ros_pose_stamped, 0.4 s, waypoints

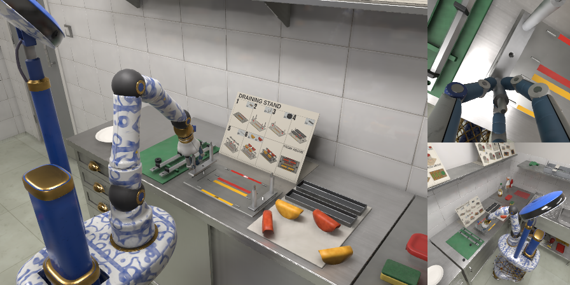R 458 113 988, 30 12 -95, 1 -99 -12, 9, tips 0 -12 146, 10 6 146, -12 8 146. Base. Camera -476 -897 1816, 64 61 -47, 67 -74 -4
pose: {position: {x: 0.4584, y: 0.1129, z: 0.9876}, orientation: {x: -0.986, y: 0.003, z: -0.153, w: 0.060}}
gripper: {position: 0.0095}
thumb: {thumb_x: 0.0000, thumb_y: -0.0120, thumb_z: 0.1456}
index: {index_x: 0.0102, index_y: 0.0060, index_z: 0.1457}
middle: {middle_x: -0.0122, middle_y: 0.0077, middle_z: 0.1458}
base: {forward: 0.0000, left: 0.0000, turn_left: 0.000}

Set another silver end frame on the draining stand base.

pose: {position: {x: 0.4582, y: 0.1127, z: 0.9829}, orientation: {x: -0.987, y: 0.008, z: -0.151, w: 0.045}}
gripper: {position: 0.0302}
thumb: {thumb_x: 0.0000, thumb_y: 0.0167, thumb_z: 0.1259}
index: {index_x: -0.0238, index_y: -0.0130, index_z: 0.1137}
middle: {middle_x: 0.0218, middle_y: -0.0143, middle_z: 0.1158}
